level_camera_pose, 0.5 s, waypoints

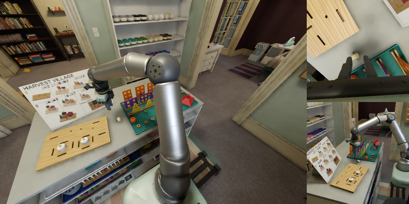R -277 470 451, -1 100 0, 1 0 100, 26. Base. Head -29 44. Camera 599, 0 69 72, 100 0 0
R431618363499600500501500600026 B500500500 E500500

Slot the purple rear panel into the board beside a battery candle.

R458617389499600500448500586026
